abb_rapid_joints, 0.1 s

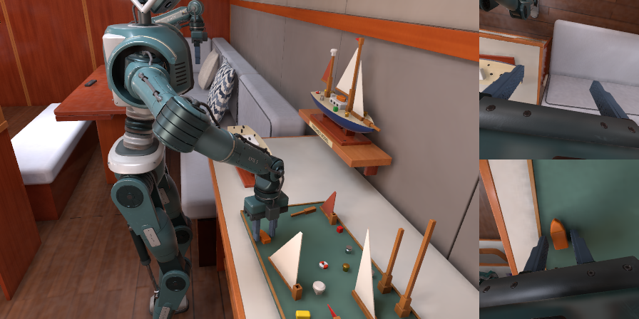R joints 81 72 -118 108 74 -56 112, 358 -370 32, 0 0 -100, 95 33 0, 38. L joints 89 122 -60 130 -69 111 -168, 174 458 360, 1 -1 -100, 0 100 -1, 110. Torso joints 483. Base. Camera 203 -1104 629, 10 89 -44, 99 -10 2
T_ROB_R: MoveAbsJ [80.7,72.0,-118.0,107.6,74.1,-56.0,112.1], vmax, fine, tool0;
T_ROB_R: g_MoveTo 37.9;
T_ROB_L: MoveAbsJ [88.9,122.4,-59.6,130.4,-68.8,111.1,-167.7], vmax, fine, tool0;
T_ROB_L: g_MoveTo 110.0;
Set_torso [483.3];
Set_base [0.0,0.0,0.0];

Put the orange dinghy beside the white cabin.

T_ROB_R: MoveAbsJ [80.2,71.7,-118.1,107.2,73.9,-55.3,112.2], vmax, fine, tool0;
